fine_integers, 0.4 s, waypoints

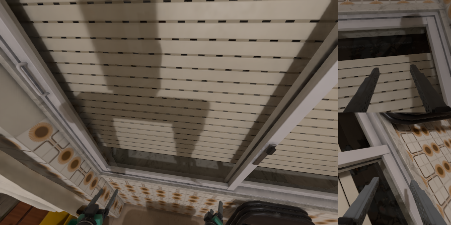R 485 -218 1062, 69 -38 -62, -39 52 -76, 63. L 433 330 1210, 85 13 -50, -13 99 4, 62. Base. Head 8 38. Camera 285 12 1848, 78 11 -61, 14 -99 0
48456,-21816,106159,-9378,22339,-9284,6300,43342,32952,120997,-1148,20980,1163,6170,0,0,0,1437,6619

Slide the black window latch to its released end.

50660,-26789,113126,-12507,17921,-13499,5701,46896,38539,131329,-1276,18607,1513,5571,-3,-25,0,1442,6624
